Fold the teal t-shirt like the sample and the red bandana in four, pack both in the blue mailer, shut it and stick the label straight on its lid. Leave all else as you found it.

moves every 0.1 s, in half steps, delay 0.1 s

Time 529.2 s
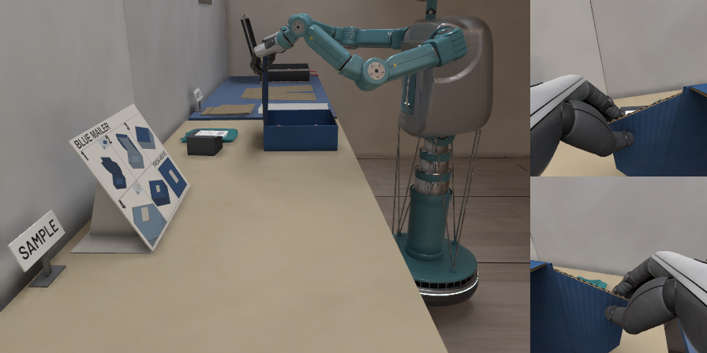C520 R501544767484581444403497524000t515542622i522554624m504557624e599527811 L498544658487581557598503518003t515461624i521445625m504442625e587547625

Rt502516493 Lt502480492
hold
Li499512495m500507497
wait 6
R500502500 L500500503
hold
hold
R500502500500502500500 L501500501500498500500
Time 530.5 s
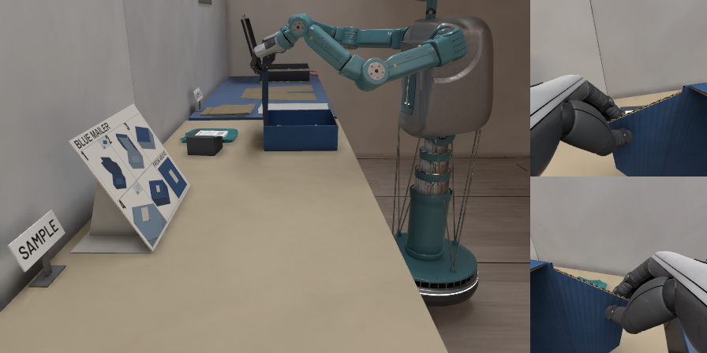C520 R501544767483581444403497524000t515542622i520554624m505557624e599527812 L498544658487581557598503518000t515458623i522447625m504443625e587547625

R503502500500506500500 L504500501500496500500
R506502500500510500500 L507500501500492500500
R507502498500512500500 L507500501500488500500
R510502498499516499500 L509500502500484500500
R511502497500518497500 L511500502500482500500
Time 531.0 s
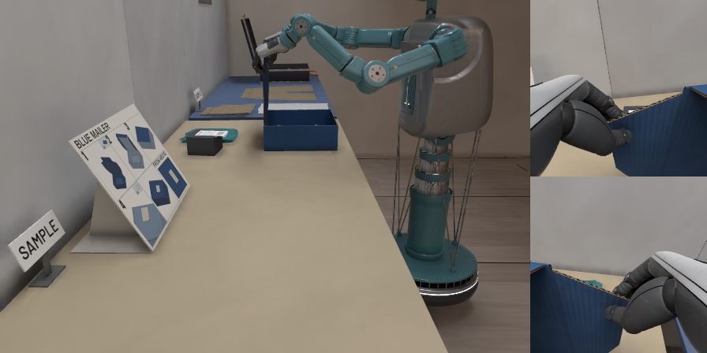C520 R502544767479581446405497532000t515542622i520554624m505557624e600527813 L499544658483581556597503525000t515458623i521447624m504443625e588549624

R513502495501518499500 L513500504500482500500
R514504494500518500500 L513502504500482500500
R515504495499518499500e508494510 L514500505501482499500t504482492m500509496
R515504492499518499500t504516493i500489496m500491496 L516500506501482499500
R517504491500518500500 L516500506500482500500
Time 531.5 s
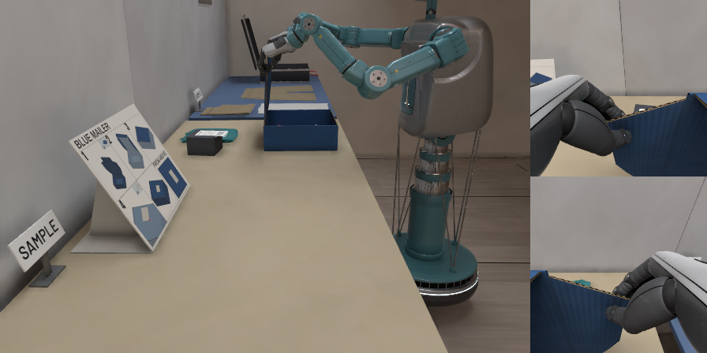C520 R506544767471581450412497547000t514543622i520554624m505559625e602527816 L502544658474581552591503541000t514458623i521447624m504442625e589553624

R518504489500518500500 L516500509501482501500
R518504486499518499500 L519500512501482501500
R518504484497518500500 L520502513501482501500
R517504481499518501500 L519502515500484500500
R519504479499518501500t506516493m500489495 L518502519501484499500t507482493m501511495
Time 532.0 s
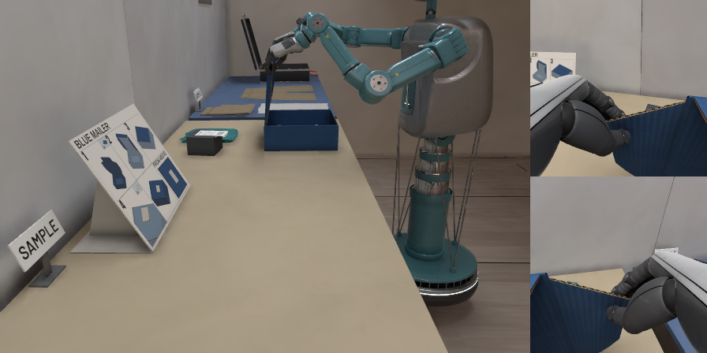C520 R510544766461581455422497562000t514543622i522553624m505559625e603526817 L506544659464581547583504556000t513457623i521447624m504441626e591557625

R519502476500518500500 L518502522503482500500
R517502475499516499500 L520502523501482501500
R516504474497516500500 L518502525501484501500t507484493i498514494
R516504477499516501500 L518502525501484501500
R515504478500514500500 L515502522501486501500e498500514
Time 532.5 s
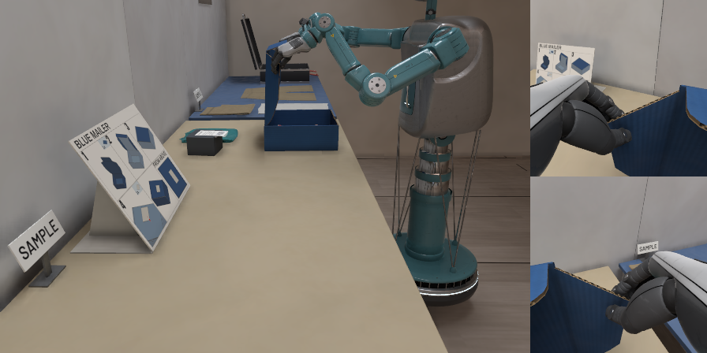C520 R514544763453580462433497575000t515543622i522554625m504557624e602526815 L511544662456580541572504569000t515457623i521445625m504443625e591560628

R510504480500512500500t505515494m500493497 L512502519500488500500e498498511
R508504483499510499500 L508502515500490500500
R505504486499506499500 L505502513501494499500t506483492i500516493m500507497
R502504489 L502502510501498499500
R500504492500500500500i498487494
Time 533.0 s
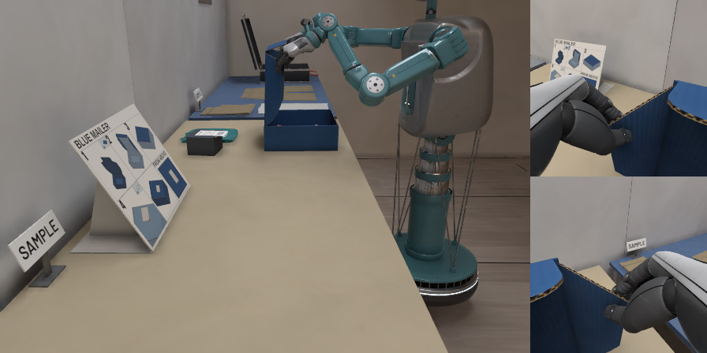C520 R517545760449580467441497581000t516543622i522555625m504556624e599526812 L513545665452579537565504576000t515458623i519445625m504445624e591560631

hold
hold
hold
R501506490 L502502507500498500500
R502506489499502499500 L503502508500496500500
R503506484499504499500 L503502511499494499500
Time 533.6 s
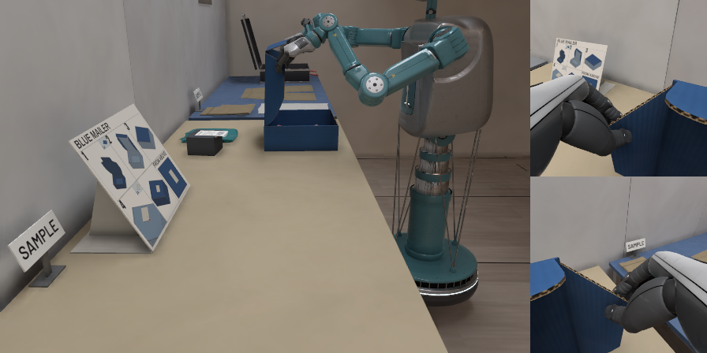C520 R517545759449579467442496581000t516543622i521555624m504556624e599526811 L514545665451579537564504577000t515458623i519445625m504445624e590560631

R505506480499506499500e488492484 L503504514500492497500
R505506477500508497500 L505504518501490499500m500505498
R504508474500510497500 L507504522501488499500
R503508473499512499500 L507504522501488499500e494490519
R503508473499514499500 L505504524500486497500e492486515
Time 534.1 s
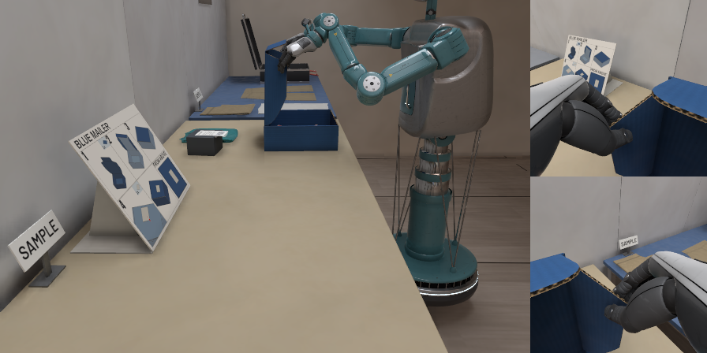C520 R519545756446579471450497586000t517543623i521555625m504555623e596525807 L516545669448579532556503583000t516458623i518445625m504446624e589560635

R503508473500514497500t502516493i499486494m500497499 L505504524500486497500e491484516
R501508472500514497500 L504504525501486499500t503482492i501517492m501502498e489482515
R500506473499514499500 L501502528500488500500e486464495
R499508472499512499500 L501502528500488500500e480440477
R497508473499510499500 L500502527501490499500e480422468
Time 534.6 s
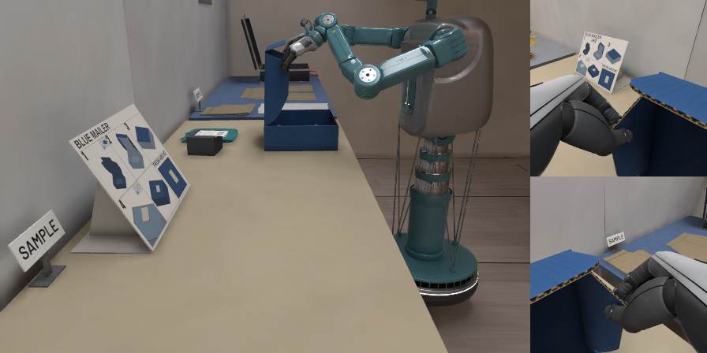C520 R520545750442579478462498593000t517542623i520556625m504554623e592524799 L517545674444579525544503590000t516458623i516445625m504447623e587555638

R497506473500510497500 L500502521501490499500t502482493m500503499e483416471
R495506476500508497500 L499502516501490499500e488438489
R495508479500506497500t501516493i500484493m500499499 L498502514501492499500e492468506
R495508485499504499500 L497502516501496499500t500482492e494484513
R495506485499502499500t499517493i500485494 L496504513501498499500e496488510
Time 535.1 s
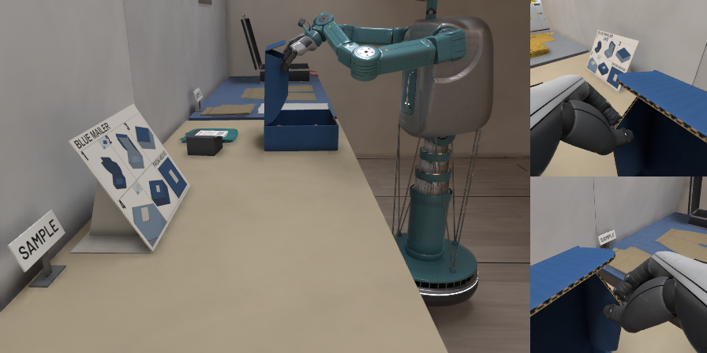C520 R519545746441579483471498596000t519542623i521557625m504552623e589523792 L517545678441579520535503594000t517459624i516445625m504448623e583539633

Rt498516493m501499500
L499504507
hold
R497506494 Lt499483492
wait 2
R503508494501496501500 L502506507500504500500t498483493
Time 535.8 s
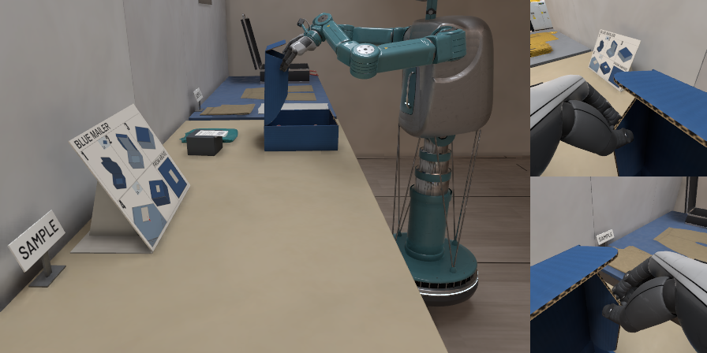C520 R519545745441579484473499596000t519542623i522557625m505552623e588523790 L517545679441579519533502594000t516459623i516444625m504448623e582537634

R507510495502494504500 L507508507500506503500
R513514495500492506500t496516493 L514510505500508506500
R518516495500492508500 L519514506500508508500t496482493i503519492
R521518495502490513500 L523518505501510511500
R524522495502488513500 L526520504502512513500i502518492
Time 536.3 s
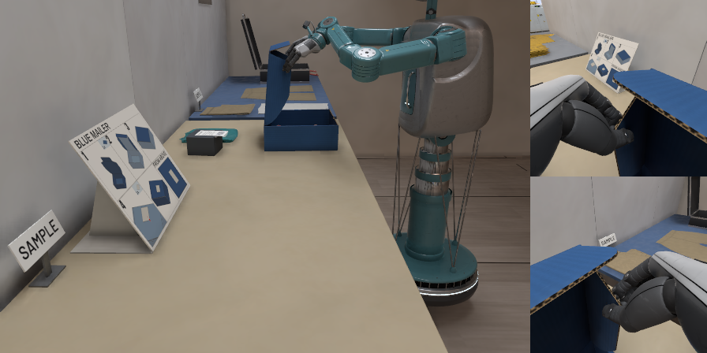C520 R523546745436575483470496595000t519541623i522558625m505552623e589525793 L520547679438575520536505593000t518459624i521443625m504449623e583539631

R528522493502488513500 L529516507501512514500t492483492i497515494
R529522492502488513500 L530514508499512516500
R527522492502488513500 L529518504499512516500i498517493
R527522492502488513500t495515493 L527518503499512516500
R527524492502486515500 L529520504499512516500
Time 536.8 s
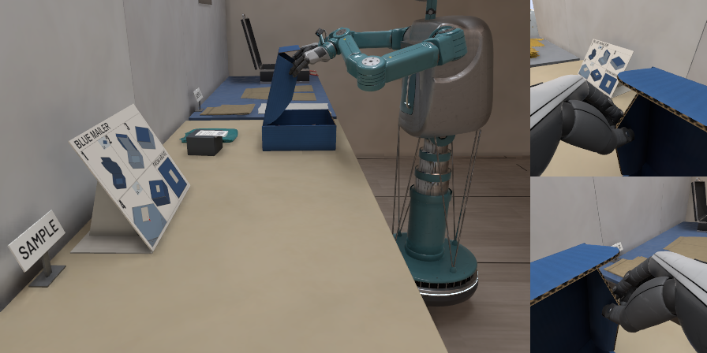C520 R530550746427566481466489593000t519541623i522558625m505551622e592530799 L527551678430567524541510591000t518458624i520442626m504449623e587546625

R527524492502486515500e511512518 L527522506499512516500e514516472
R525524490502488513500 L527522506499512516500t493484493i500519492m500503499
R524524489502488513500 L526522504498512514500
R525526490503488514500t494515493 L524524506498512514500
R527526492503488514500 L524524506498512514500
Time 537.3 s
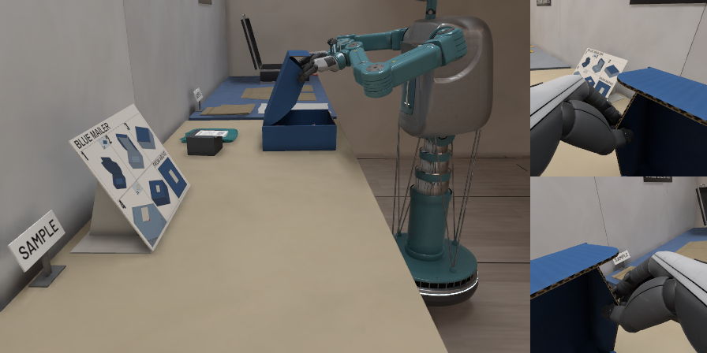C520 R536556746420556478463482591000t519541623i522559626m505551622e594534803 L534555678422557528544518588000t517459624i517442625m504448623e590550618

R524526489503488514500e510528509 L524526506499512516500t493484493i503520492
R522526490503488514500e513540509 L524526506499512516500
R522526490503490514500e515548508 L523528507501510514500e519530488
R521528489503492514500t493514494e514550502 L520526510501508514500i499518493e522540493
R518526489502492513500e513542501 L519522512499508516500e522538496
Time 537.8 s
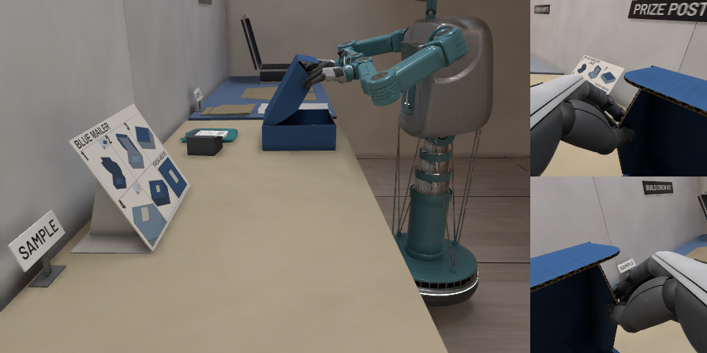C520 R542561746414545477462474589000t519541623i521561626m505551623e597543805 L540562677416546530545525586000t519459624i523442626m504450623e595556614

R516524488502492510500e513534501 L517520510499508513500e521532498
R511518488500492508500e510528501 L513516509499508510500e518526498
R508514488502492507500t492514493e510522501 L509510511499506507500e515522498
L505506510499506504500
hold
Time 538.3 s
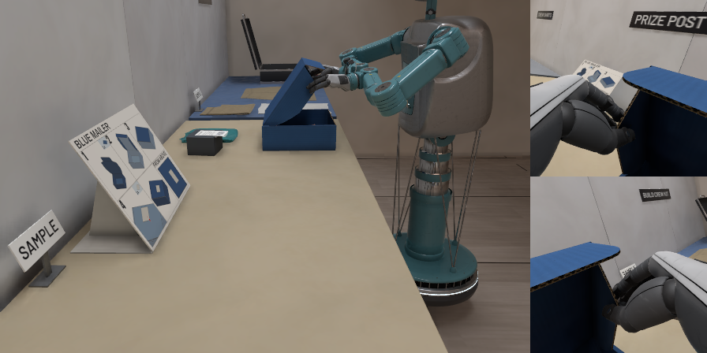C520 R546565745410537476464470589000t519541623i521561626m505551623e600552805 L543565677413539530542529586000t519459624i522441626m504450623e600564614

hold
R498502490501494499500t491514494i499480492
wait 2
R499504489 L502500510500508503500
R501506490501494501500e504512501 L503504511e508510497
R504508490502494504500e508518500 L505506510499506504500e511518499
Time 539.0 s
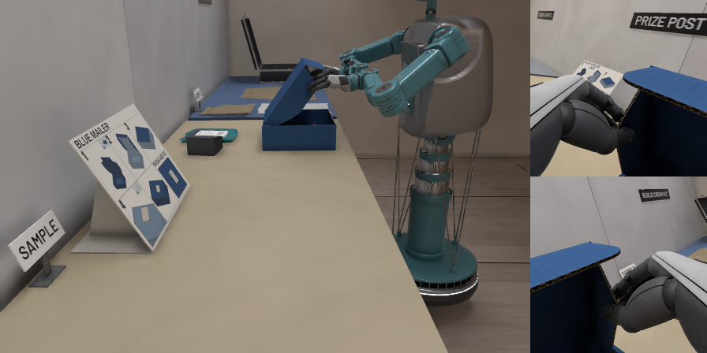C520 R546566745410537476465471589000t519541623i522561626m505551622e600552805 L543566677413538530542529586000t519459624i522441626m504449623e600565614

R504510490502494504500e510520501 L506508511500506506500e513518501
R507512490502494504500t490514494e508518500 L506510511499506507500e513516501
R507512490500494506500e508516500 L508510510499506507500e513516501
R504512490502494507500e507516498 L508510510500506506500e513516501
R504512490503494506500e507514498 L508510510502504507500e513514501
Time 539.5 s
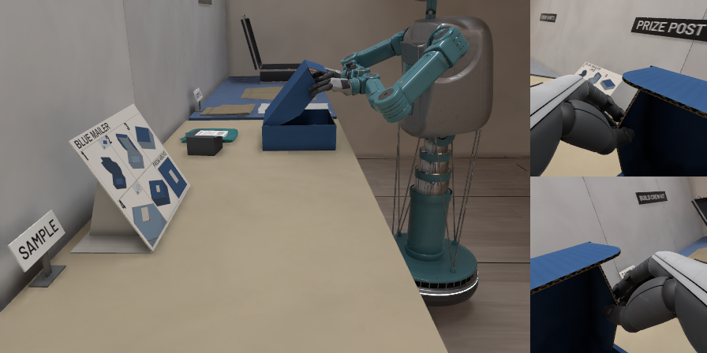C520 R547568745408533477467470589000t519541623i522561626m505551623e602557805 L545568677411534530540531586000t519459624i522441626m504449623e603570614

R505514491502496504500e507514498 L508512510e513514501
R505514491500496506500e507514498 L505512510499506507500e511512499
R505514491500496506500e507516498 L505512510499506507500t490483492i498519492e511512499
R505512491503494506500e508514500 L506510508499504507500e511514499
R505512491503494506500e508514500 L506510508500504506500e513514501
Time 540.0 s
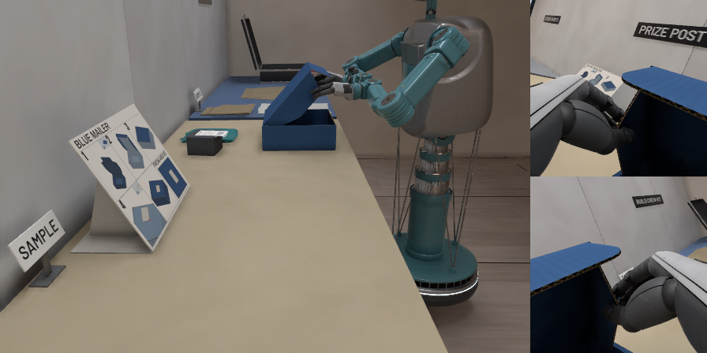C520 R549571745407528478469469590000t518541623i522561626m505552623e604562804 L547571677409529529538531587000t518459624i521442626m504449623e606573615

R504512493500496506500e508514497 L506512508500504506500e513512501
R504512490500496506500e508514497 L506512508502504507500e513512501
R504512490500496506500e508516497 L506512508500504506500e513514501
R504512493500496506500e508516497 L506512508500504506500e513514501
R504512493500498506500e508514497 L505512507500504506500e513512501
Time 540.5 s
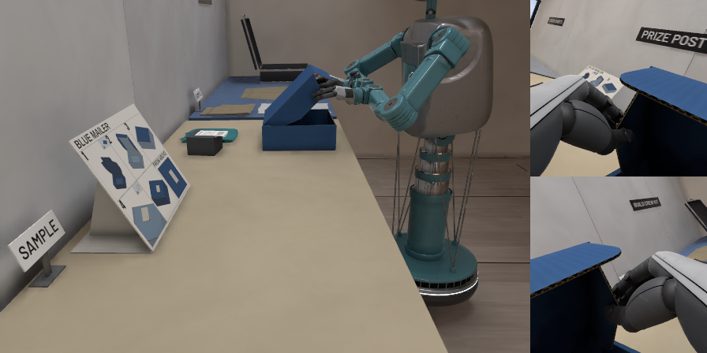C520 R550574745405523478472468590000t518541623i522561626m505552623e607566803 L548573677407524528535532588000t517459624i520442626m504449623e609577616

R504512493502498507500e508512497 L505512507500504506500e514512502
R504512493e508512497 L506512508500502506500
R504512493502496504500e508514497 L506514508502502507500
R504512493500498506500e510514495 L505514507502504507500e514512502
R504514493502498507500e510514495 L505514507500504506500e516512501
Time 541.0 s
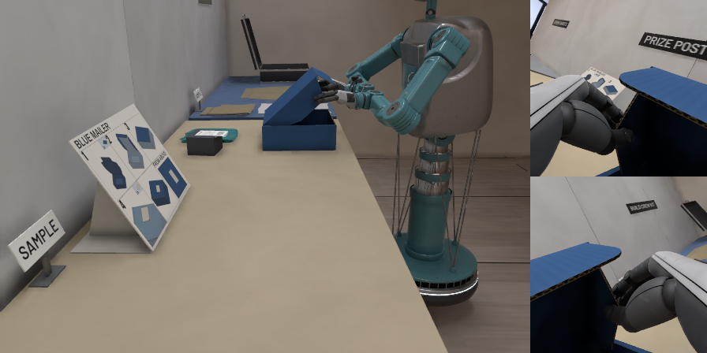C520 R552577745404518479475468591000t518541623i522560626m505552623e609570802 L549576678405518527532532589000t517459624i520442626m504449623e612580617

R502512491502498507500e510512495 L505512507500502506500e513512504
R502512491500498506500e510514495 L505514507500502506500e513512504
R501512493500498506500e510514495 L505514507500502506500e513512504
R503512494500496506500 L503514506500502506500e513512504
R503512494500498506500 L503514506500502506500e513510504
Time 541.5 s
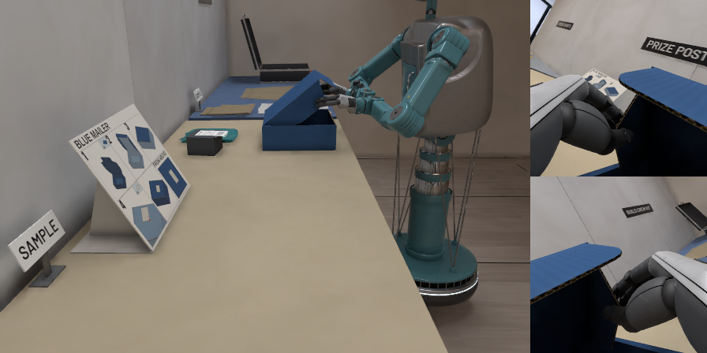C520 R553580745403512481478468592000t518541623i522560626m505552623e612574801 L551579678404512526529532590000t517458624i520442626m504448623e616584618

R504512493500498506500e510514492 L503514506500502506500e511510502
R502512491500498506500e511516494 L503514506500502506500e513510504
R501514493500498506500e511514494 L503514506500502506500i500519492m501504498e513510504
R501512493500498506500e508512494 L503512506500502506500e513510504
R503512494502498504500e510512495 L503514506500502506500e513510504
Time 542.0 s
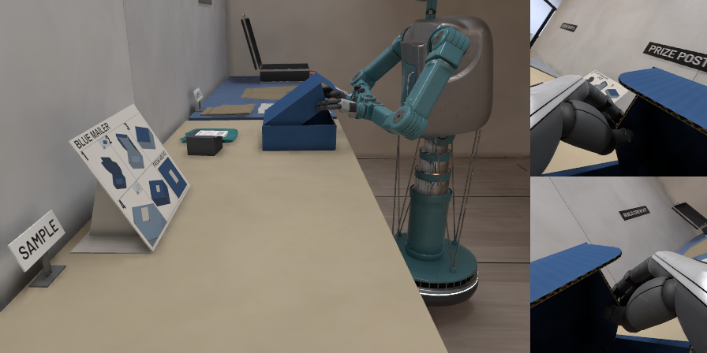C520 R554583745402506482481469593000t517541623i522560626m505552623e614577799 L552582678404507525526532591000t517459624i521442626m504449623e619586619

R503512494502498504500e511514494 L505512507500502506500e514510505
R501512493500498506500t491514493i498480491m500500501e512514492 L505512507499502504500e514510505
R501512493502498504500e512514492 L502510507499502504500e514510505
R500506494503498503500e508510497 L500506506e510508504
R500504494i498481492m500499498
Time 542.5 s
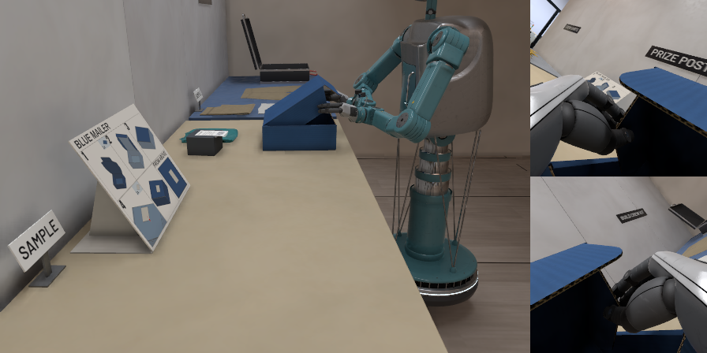C520 R555585745402502483483469594000t517541623i522560626m505552624e618581798 L552585678403502524524531592000t517459624i522442626m504449623e623589621

hold
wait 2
R498502493 L499502504
R498504493i497480492m500500501e510508498 L500504506497504503500e511506502
R501506493e515512498 L500506506e519510503
R501510493503498503500e515512498 L500508506e519510506
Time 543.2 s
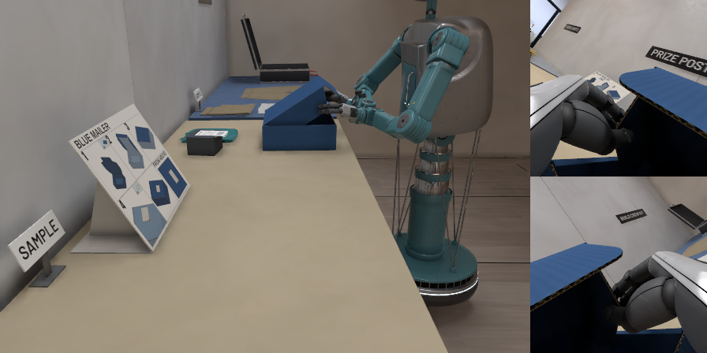C520 R555585745402501483483469594000t517541623i522559625m505552622e619582798 L553585678403502525524531592000t517459624i522443626m504449623e624590621

R501512496i501479491m500498499e514512497 L502508504497502503500e516508506
R501516496e515512498 L502512504e514508505
R500516497501496501500e515512498 L502512504497502503500e516508503
R501512496503496503500t491516493i496482492e517510499 L503512503497504503500e517508502
R500510497e516508501 L501510501
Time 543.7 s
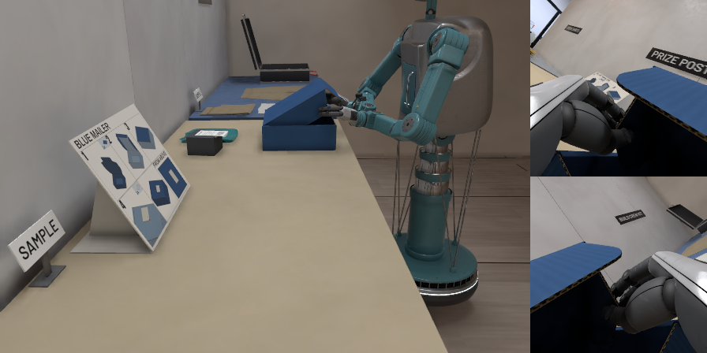C520 R556588745401499483484469594000t519540623i525558626m505551622e623585797 L553588677403500524523531592000t517459624i522443626m505449623e629593623

R500508500e514508502 L501510499
R499506504i500480491e514506505 L500506497496502502500
R500506506503498500500e514506505 L498502496
R499504504e514506505 L498500496
R499502501t493516493i495483493e513506504 L500500497
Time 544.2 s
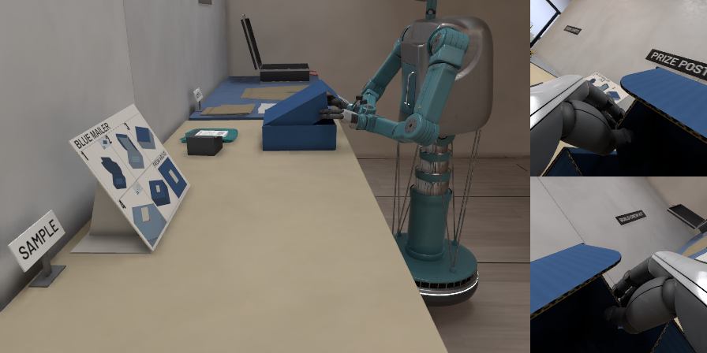C520 R556590747402498482484468594000t517540623i525558625m505551622e627587797 L553589676403498525523532592000t517459624i522443625m505449623e630593622

L500500500
hold
Ri499482491
hold
hold
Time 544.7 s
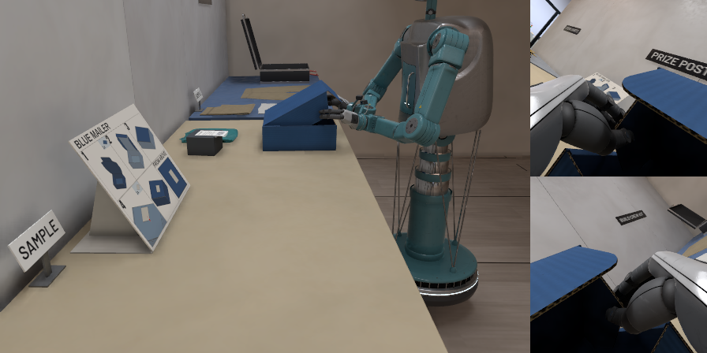C520 R556590747402498482484468593000t514541623i521557625m505553623e629588798 L554590675403498525523532592000t517459624i522444625m505449623e631593621

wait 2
Rt498520491i498479490m500497498
Rt498521490m500496498e508504497
Rt499511496i499489496m500498499
Rt500499500i501500500m500500501e514508497
Rt500498500i501501500m500501500
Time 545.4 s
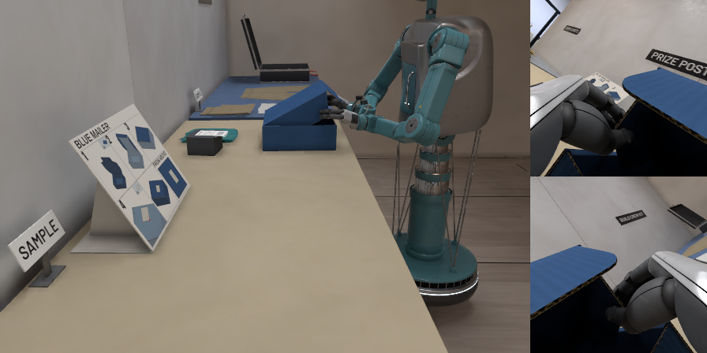C520 R556590747402498482484468593000t515541623i521557625m505552623e630589798 L554589675403498525523532592000t517459624i522444625m505449623e631593621

R499502499t499498500i501501500m500502500e514510497
Re513508498
hold
Rt499497500i500502499m500503500
R499500501t499496500m500503500e508502500
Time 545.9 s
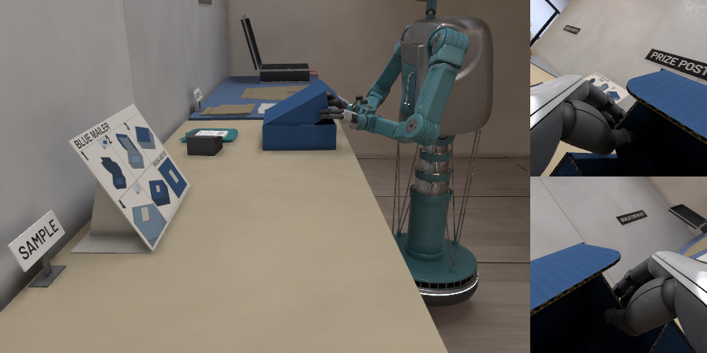C520 R556590747402498482483467593004t514538623i522561625m505554623e633591797 L554589676403498526524532592000t516459624i522444625m505449623e631593621

R503500503t500493500i500504499m500506501e517506499 L499502501
R511500502t501493501i500506500m500507502e521508500
R530500503t501493501i500507500m500508502e527508506
R554496503t501494501i499507500m500507501e546512509
R553494516504498496500t500493500i499507500m500508500e552504523
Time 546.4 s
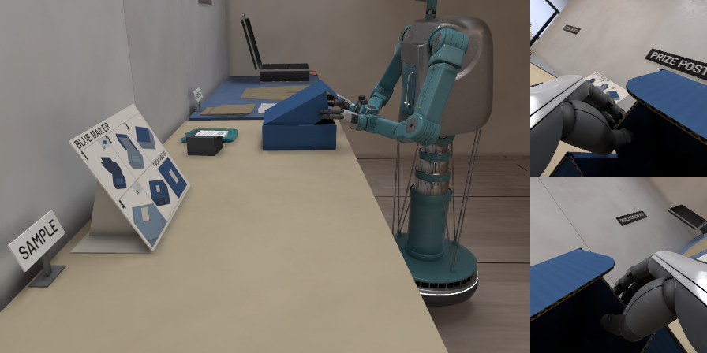C520 R560590748402498481483467593023t515529624i522570625m504564625e638592797 L553590676403498526524532592000t516459624i522445625m505449623e631593621

R527492538509494490500i499504500m500506500
R504488564513490485500t500494500m500506500
R494486581515488484500i500499500
R492482580516488482500t501495500i500501500m500504500
R487478564517488481500
